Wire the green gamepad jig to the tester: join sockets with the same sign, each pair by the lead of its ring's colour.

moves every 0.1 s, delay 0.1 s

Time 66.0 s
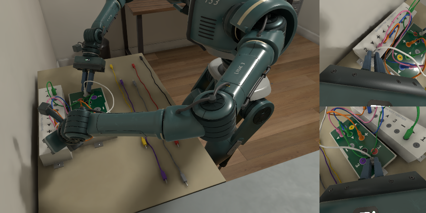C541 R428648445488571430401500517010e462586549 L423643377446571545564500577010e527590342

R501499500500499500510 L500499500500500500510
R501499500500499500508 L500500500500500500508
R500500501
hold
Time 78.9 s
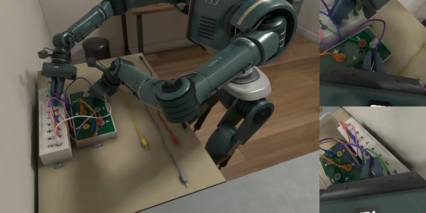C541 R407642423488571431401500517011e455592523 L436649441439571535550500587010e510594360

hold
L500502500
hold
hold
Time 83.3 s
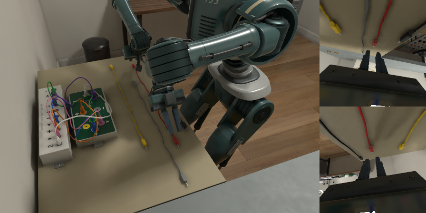C541 R468649509476571567406501465018e455575532 L512650390525570433594500535018e504571363

R500515500 L500514500
R500516500500501500500 L500516500
R500514500 L500514500
R500511500 L501511500
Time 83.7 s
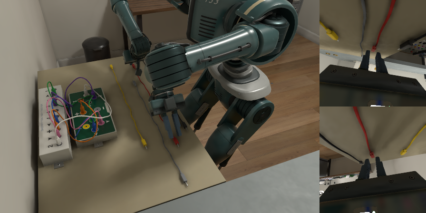C541 R468655509477570567406501467018e454579531 L512656390525570434594500535018e504576365

R500507500 L500506500
L500503501
hold
hold
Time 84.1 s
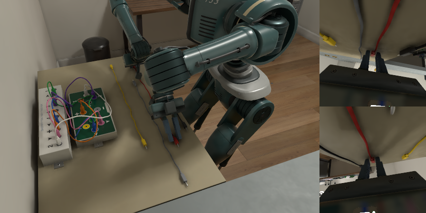C541 R468657509477570567406501467018e454580530 L512658390525570433594500535018e503577365

R500501500500500500482 L500501501501500500482
hold
hold
hold
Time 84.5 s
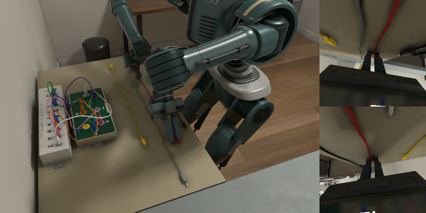C541 R468658509476570567406500467010e454580530 L511658390525570433594501535010e503577365

hold
L501501500
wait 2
R501490497497501499500 L500491503503500502500
R501479493493502499500 L497480507506499504500
R493471487489503499500e504475518 L487472511509497506500e503488493
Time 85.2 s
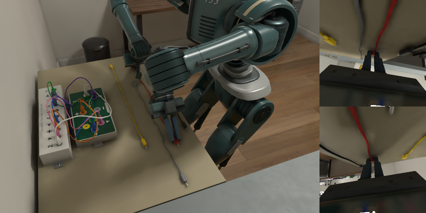C541 R468656508477572566406500467010e454579531 L511657391524572435594501535010e504576364

R484469482486504499500e507472521 L478471515511496508500e510475488
R476469477484504499500 L471473516514495509500e510473491
R472471476484504499500 L466475518514495509500e510480490
R470471475483505499500 L464476518514496510500
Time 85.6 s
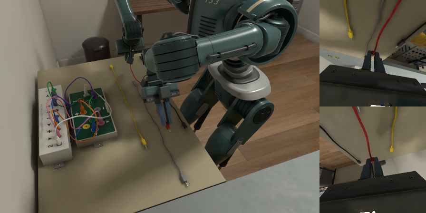C541 R461641499482586549404495473010e458566542 L501643398517586451591506542010e509564358

R470472475483505499500 L464477518514496510500
R470473475483504499500 L464477519514495510500
R470475475483504499500 L464478519514495510500
R469477475483504499500 L464481518514496511500
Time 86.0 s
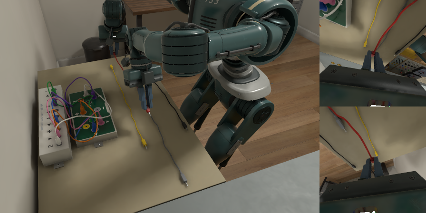C541 R448629488487596526402491482010e461562548 L485633406506596472586509549010e512560355

R470480475483504499500 L464484518514496510500
R470484475483505499500 L464487519514496510500
R470487476483505499500 L464489519514495510500
R470490475482504499500 L464492518514495511500
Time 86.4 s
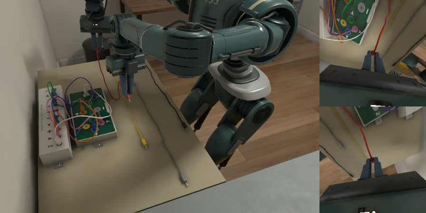C541 R435620477490599501401490491010e462563548 L469626415492599493581511557010e512561355

R470493475482504499500e497504495 L464495518514496511500
R470497475483505499500 L464498519514496510500
R470499475483505499500 L464500519514496510500
R470502475483505499500 L464503518514495510500e495513504
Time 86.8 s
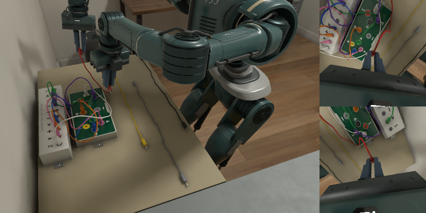C541 R421618466492597475400491500010e460566546 L453624423477596513576509565010e511566356

R470504476483505499500 L464504518514495510500e496514503
R471505476483504499500 L464505518514496511500
R471507476483504500500 L464507518514496511500
R472512477483505500500 L466512517514495510500
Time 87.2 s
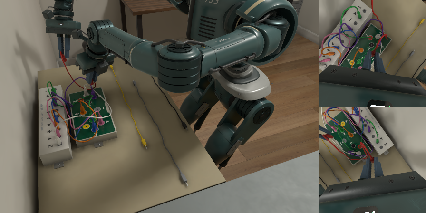C541 R410619456492589455400495508010e458571542 L439625430463588529571507571010e509571357

R474517479483505499500 L470517515514495510500
R483527485486503499500 L480527511511497508500
R492535492490502500500 L489535507508498506500
R497533497494502500500 L496533503505498504500
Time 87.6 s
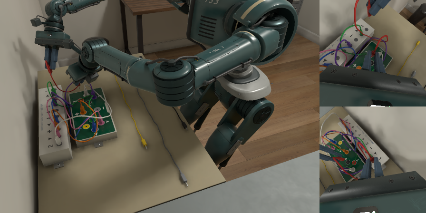C541 R399629447489574434401499515010e457584537 L425635436449574543565501576010e507586361

R500525499497501500500 L499525501503499503500
R501513500499501500500 L500513500
hold
hold
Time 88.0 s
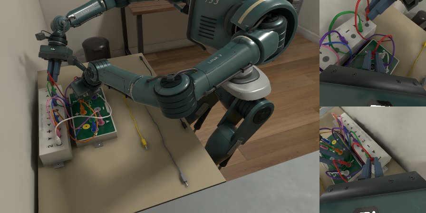C541 R398637446488571431401500517010e457588537 L425643437446571545564500577010e508591361

L501500500
hold
L502502498
L504503497
L504503497
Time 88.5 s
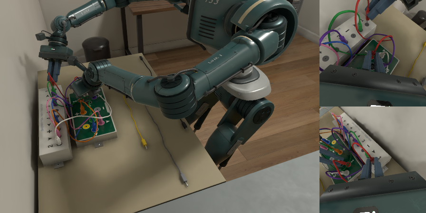C541 R398637446488571431401500517010e457588537 L425644437446571545564500577010e509591360

L501503499
L497502503
L493500506
L491500507
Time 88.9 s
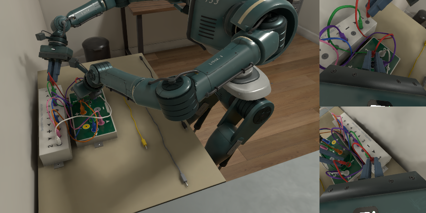C541 R398637446488571431401500517010e457588537 L425645437446571545564500577010e508592361

L490500507
L491500507
L492500506
L494500505e495498507
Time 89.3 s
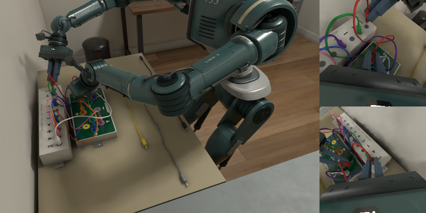C541 R398637446488571431401500517010e457588537 L421645439446571545564500577010e506592365

Le497497503
L503499497
L510498492
L512499490
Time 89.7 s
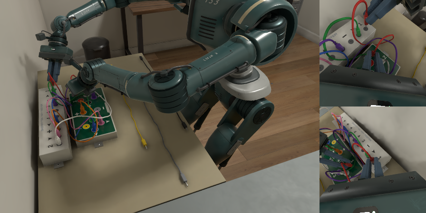C541 R398637446488571431401500517010e457588537 L421645440446571545564500577010e506591364

L511500492
L506500496
hold
hold
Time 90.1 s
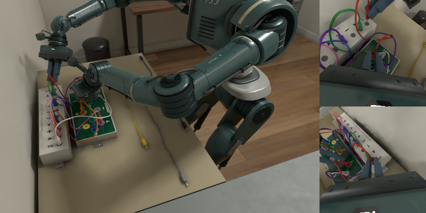C541 R398637446488571431401500517010e457588537 L425644437446571545564500577010e508591361

R500502500 L500500500
R501503500
R501503499
R500502500 L500501499
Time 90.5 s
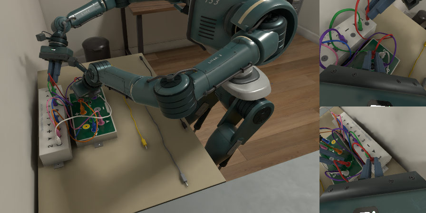C541 R399638446488571431401500517010e457589537 L425644437446571545564500577010e508591361

R500503500 L500502499
R500504500 L500504500
R500505500 L500505500
R500506501 L500506500
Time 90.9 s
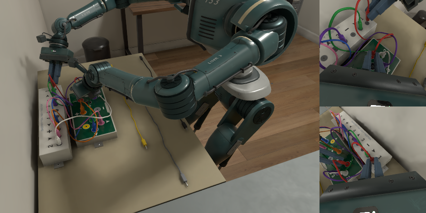C541 R398639446488571431401500517010e457590537 L425645437445570546564500577010e508592361

L500506499500499499500
hold
hold
R500509501 L501509498
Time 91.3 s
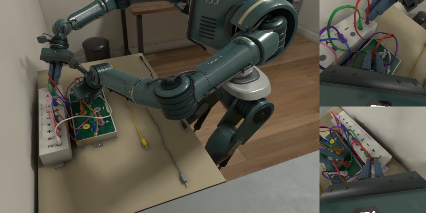C541 R398640446488571430401500517010e458590537 L425646437445570546564500577010e508592361

R501514502502499499500 L502514498498500498500
R501516503503499499500 L502518497
R501520503 L503521497497500496500
R501521504504500498500 L503523497
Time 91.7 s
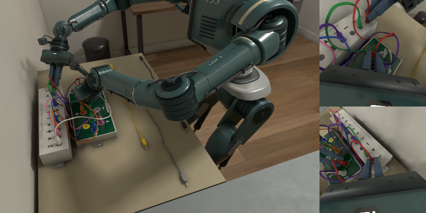C541 R398642446488570430401499516010e458592536 L425648437445570546564501577010e508594362

R501521504 L503521497
hold
hold
R501516503e499498498 L502516498
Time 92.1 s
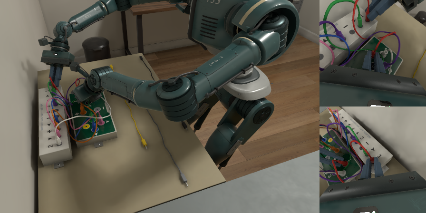C541 R398642446487570430401499517010e458592536 L425648437444569546564501577010e509594362

R501511502503500498500e499497499 L501511498498500496500
R500505501e499496499 L501505499499500497500
R500499500501500499500 L500499500499500498500
R500498500 L500498500500500499500
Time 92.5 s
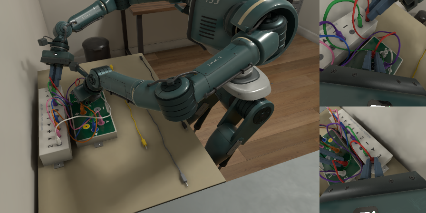C541 R398642446488570430401500517010e457591537 L425648437446571545564500577010e508594362

hold
hold
R500499500500500500510 L500499499500500500510
R500500500500500500508 L500500499500500500508
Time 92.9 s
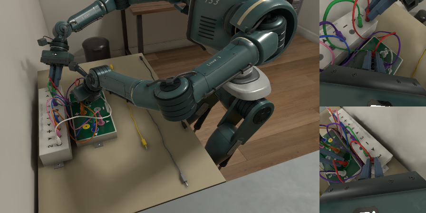C541 R398642446488571430401500517013e457590536 L425648437446571546564500577010e508593362

hold
hold
hold
hold
hold
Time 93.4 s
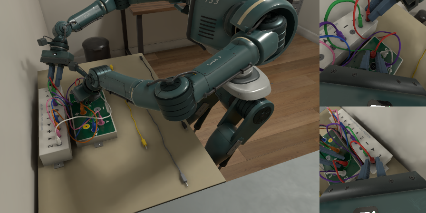C541 R398642446488571430401500517018e457590536 L425648437446571546564500577018e508593362

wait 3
L501501501
hold
L500501500
hold
hold
R501491506 L505491496
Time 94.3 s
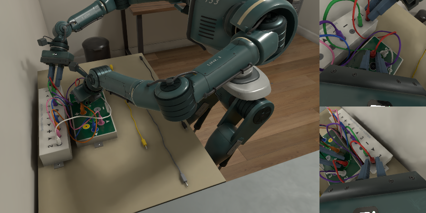C541 R398642446488571430401500517018e457590536 L425649437446571545564500577018e508594362

R503481513501499500500 L511481492499500500500
R510479520504499500500 L518479490496501498500
R518483524509498501500 L526483490493502494500e505477487
R524489527513496501500 L531490490489503492500
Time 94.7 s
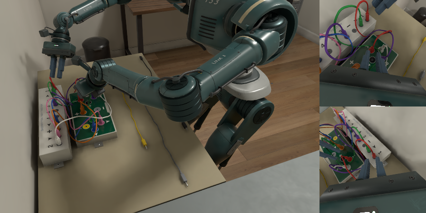C541 R403634454489575435401498515018e459584545 L433641433449575542565502576018e511587355

R529494529516495501500 L534495490487504490500
R531497529518495501500 L536497491486505489500
R531498529518495501500 L537497491485505489500
R531497530518495501500 L537497491485505489500
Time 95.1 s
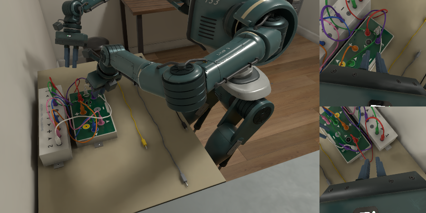C541 R416633467490589456400493507018e463576553 L448639429464589527571507570018e512578353

R531497530518495501500e507484511 L536497490485504489500e498491501
R530498530519495501500e504489504 L537497490485504489500e496480505
R530499529519495501500e506491508 L538498491485505488500
R530500530518495501500e506490507 L537498490485505489500
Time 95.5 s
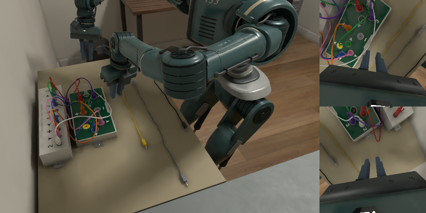C541 R429632481490598482401490497018e467571558 L465638424480598508577510563018e511569355

R529500530518495501500 L538499490485505489500
R528501530518495501500 L539499490485504489500
R528502530518495500500 L538499490486504489500
R528504531518495500500 L539501490486505489500
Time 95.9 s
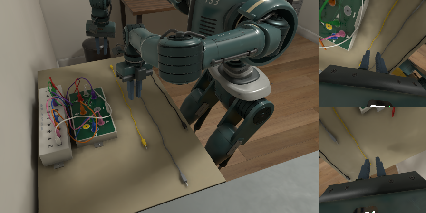C541 R440632492488599505401489489018e469569561 L480637420494599489582511557018e509566357

R527505531518495501500 L540501489485505489500
R526506531519495501500 L541502489485504489500
R526506530519496501500 L540502489485504489500
R526507529518496501500 L540502489485505489500e489497517
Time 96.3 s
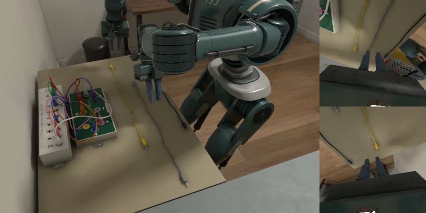C541 R453634508485593534403492478018e470570562 L499638415510593464588509547018e505563364

R526508530518495501500 L541503490486505489500
R527510530518495501500 L538505491486504489500
R528513528517496501500 L534509491486504490500
R529518524515496501500 L524515493488503491500
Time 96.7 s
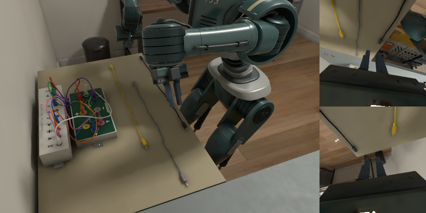C541 R465639521479580556405497470018e469573561 L516641410521580444592504540018e500566372

R529523519512497501500e489514484 L514521495490503493500
R524521512509498501500e489516485 L506521497493502495500
R518517508506498500500e492515487 L502517499495501496500
R511510504 L500510500
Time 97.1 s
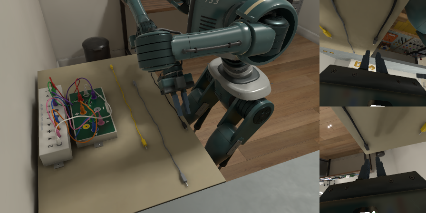C541 R475648527475571566406500465018e465579555 L520649409526571434593500537018e496574380

hold
hold
hold
R500506500 L500505500500502500500
R500511499 L501511499
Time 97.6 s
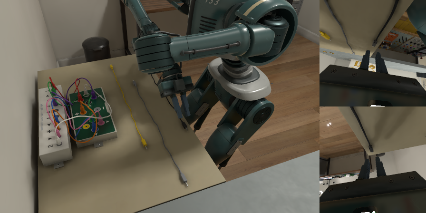C541 R476649527476571566406500465018e465580555 L520650409525571434593500536018e496575380

R500515499 L501515499500502500500
R501516499500501500500 L500516500
R501514500 L501514500
R500511500 L500511500
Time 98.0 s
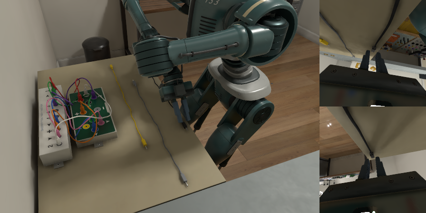C541 R477655527476570567406500466018e463584552 L520657409524571433594500534018e496580382

R500507500 L500507500
hold
hold
R500500500500500500482 L500503500501500500482
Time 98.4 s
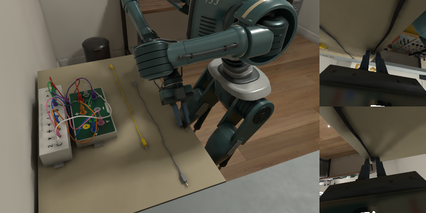C541 R477658527476571567406500466018e463585552 L520659409524570433594500534018e496580382

hold
hold
hold
hold
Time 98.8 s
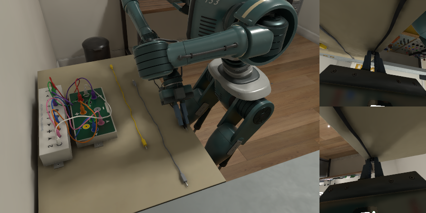C541 R477658527476571567406500466010e463585552 L520659409524570433594500534010e496580382

hold
R497490495497500499500 L499492503503499502500
R494479490494501499500 L497481506505497505500
R488472481490502498500 L490474506507494508500
R482470473488502498500 L482472505508493510500
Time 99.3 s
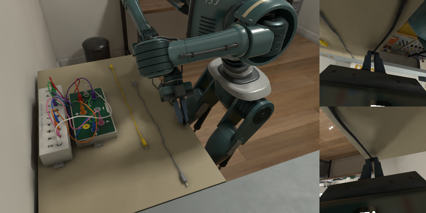C541 R475652524478575562406499467010e465579555 L519653410522575438593503537010e497574378

R477471467486503498500 L475474503510492512500
R474473464485503497500 L472477502510492512500
R473474462484503497500 L470478502510492512500
R473474462484503498500e499484498 L470478502510492513500
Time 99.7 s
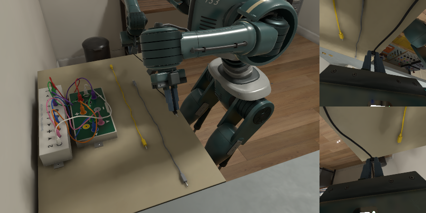C541 R466640511483586548404497471010e466573557 L510643412516585450587512547010e501566370

R473474462484502498500e498484496 L470478502510492513500
R473475462484502498500 L470479503511492512500
R473478461485503497500 L468481504511492512500
R474480460485503497500 L468484504510492513500
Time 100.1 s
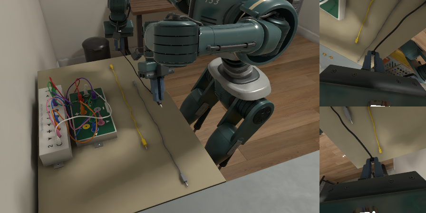C541 R453627492489597523403494476010e464566553 L495632413502595468576519562010e510558359

R475483458484503498500 L468485505510491513500
R475486457484503498500 L468487507510492513500e508495492
R475488456484503498500 L466490509510492513500e505498494
R476491455484503498500 L466493510511492513500e503502496
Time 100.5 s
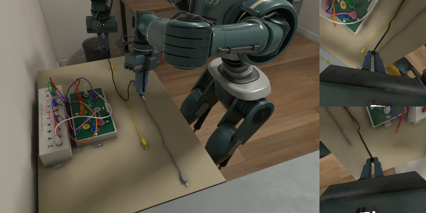C541 R443621476493600503402494482010e461566548 L482626415488597481565522573010e512556356

R476494454484503498500 L466496510511492512500
R477496452484503498500 L465498511511492512500
R477499452485503498500 L465500513510492513500
R478502450485503498500 L465501514510492513500
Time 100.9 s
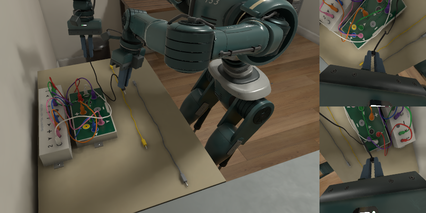C541 R432617452497597477401494488010e455569535 L465624420469595496549520585010e512559356

R479504450484503498500e492511472 L465503515510492513500
R479505450484503498500 L464504515510492513500
R478505450484503498500 L465505514511492513500
R478507451485503498500 L466506514511492512500
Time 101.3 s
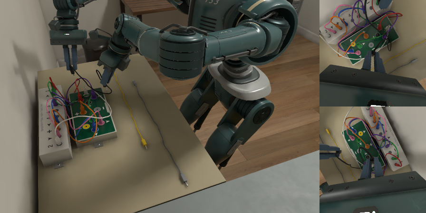C541 R423618433500590457400496493010e453573525 L451625426454589504536515592010e509564358

R480511452485503498500 L468510513510492512500
R482517457485503498500 L471515512509493512500
R488527471488502498500 L479526508508494510500
R494535485491502499500 L488535505506495508500e497530506
